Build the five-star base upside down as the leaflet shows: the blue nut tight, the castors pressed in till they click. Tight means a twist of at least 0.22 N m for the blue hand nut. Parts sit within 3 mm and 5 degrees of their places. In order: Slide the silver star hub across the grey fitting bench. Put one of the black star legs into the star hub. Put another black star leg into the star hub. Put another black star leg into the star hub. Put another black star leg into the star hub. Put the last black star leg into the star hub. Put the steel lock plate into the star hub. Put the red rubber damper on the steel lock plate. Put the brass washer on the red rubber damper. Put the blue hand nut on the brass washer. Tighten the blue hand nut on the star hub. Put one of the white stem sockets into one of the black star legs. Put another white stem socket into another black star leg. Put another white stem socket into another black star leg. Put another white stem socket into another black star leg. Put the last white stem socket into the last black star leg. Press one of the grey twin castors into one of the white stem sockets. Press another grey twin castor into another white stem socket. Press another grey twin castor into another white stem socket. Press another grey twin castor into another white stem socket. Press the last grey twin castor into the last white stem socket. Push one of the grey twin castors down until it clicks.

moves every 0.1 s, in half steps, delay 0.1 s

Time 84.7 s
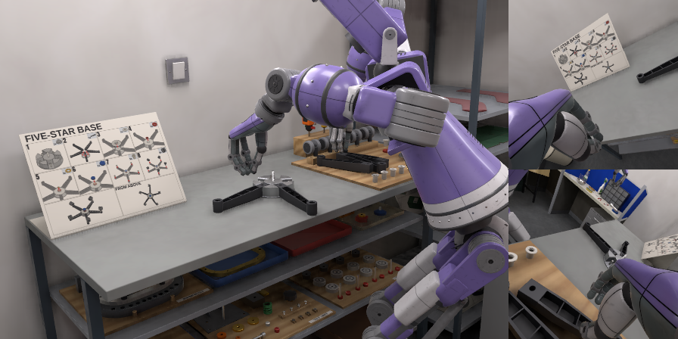C517 R570628713500600500439500421035t515522624i523572625m506572625r490540566e605514714 L495594550500600500587500451000t514459623i522450625m504450625r487449622e570555487

R498536499
R500538500
R500536500
R500534500
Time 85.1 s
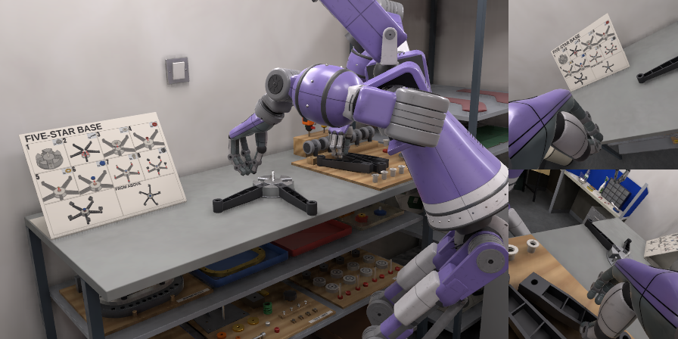C517 R570634713500600499439500421035t515522624i523572625m506572625r490540566e605519719 L495594550500600500587500451000t514459623i522450625m504450625r487449622e570555487

R500526500
R500518500
R500510500
hold
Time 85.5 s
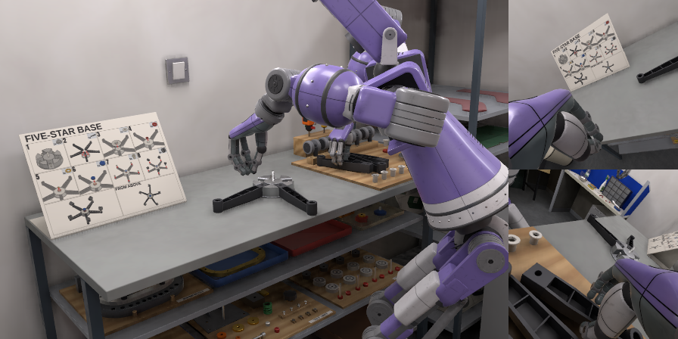C517 R570640713500600500439500421035t515522624i523572625m506572625r490540566e605524722 L495594550500600500587500451000t514459623i522450625m504450625r487449622e570555487

hold
hold
Rt500504500i500495500m500495500
hold
Rt500504500i500495500m500495500
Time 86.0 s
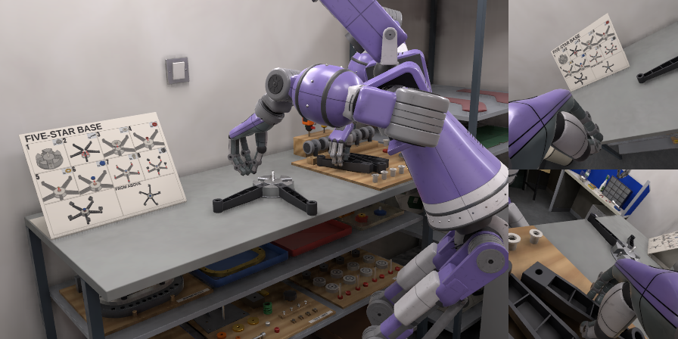C517 R570640713500600500439500421031t515524624i523570625m506569625r490540566e605524722 L495594550500600500587500451000t514459623i522450625m504450625r487449622e570555487

Rt500504500i500495500m500495500
Rt500499500i500498500m500495500
Rt501505499i500498499m500498499
Rt502518495i499493498m500494497r500501498
Rt503529490i499488496m500489495r500500497
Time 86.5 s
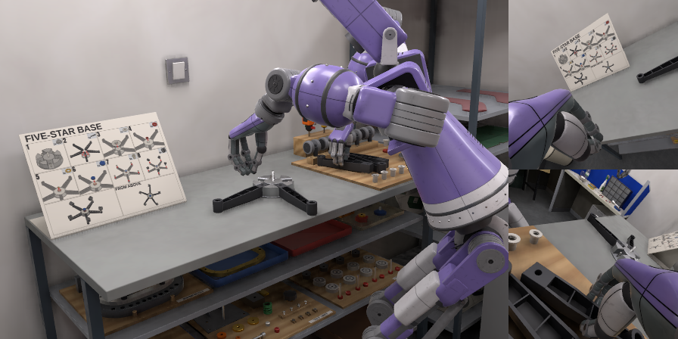C517 R570640713500600500439500421026t515524624i523566625m506565626r490540566e605524722 L495594550500600500587500451000t514459623i522450625m504450625r487449622e570555487

R500492500t503530489i498486495m499487494r500500497
R500478500i498484495m499485494r500500497
R500458500r500500497
R500442500r500500497
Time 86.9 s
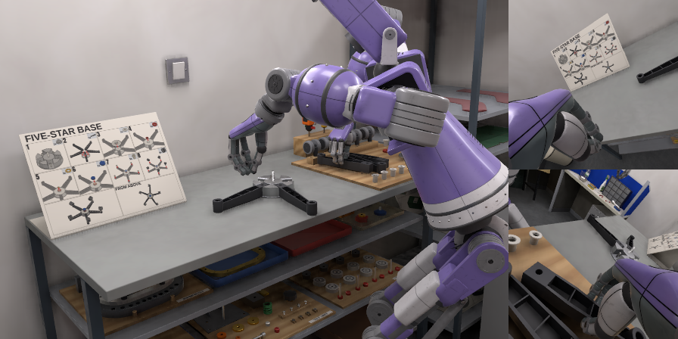C517 R570638714500600500439500421023t515528624i523566625m506565625r490540562e605522721 L495594550500600500587500451000t514459623i522450625m504450625r487449622e570555487

R492426499500504500500r500501497
R482414497500512500500
R457422493500524500500r500501498
R425446488502542501500
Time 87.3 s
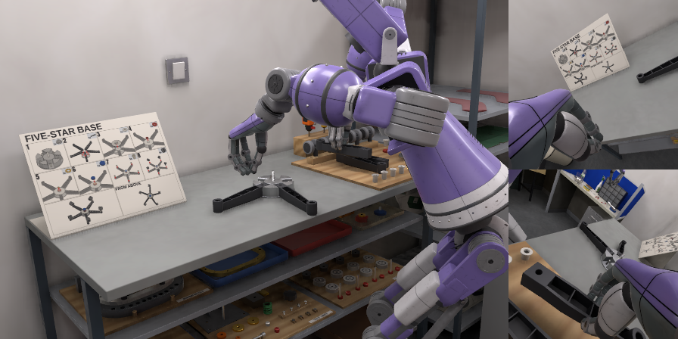C517 R568624713500600500436500423023t515528624i523566625m506565625r490541558e606511711 L495594550500600500587500451000t514459623i522450625m504450625r487449622e570555487

R402472485501554503500r500501498
R392490482503560503500
R390498483503562503500
R390500482504562502500
